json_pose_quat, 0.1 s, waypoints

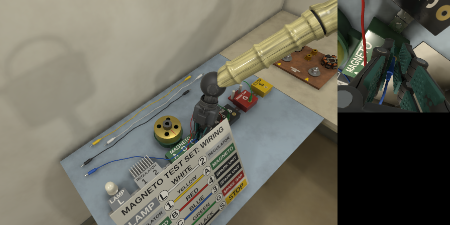R 635 -267 843, -10 37 -92, -97 -26 0, 11. Camera 371 102 1626, 45 -38 -81, -71 -70 -7
{"arm": {"position": [0.635, -0.267, 0.843], "rotation": [0.118, -0.778, 0.596, 0.158], "gripper": 0.011}}

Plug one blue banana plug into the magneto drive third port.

{"arm": {"position": [0.636, -0.266, 0.844], "rotation": [0.118, -0.778, 0.596, 0.157], "gripper": 0.022}}
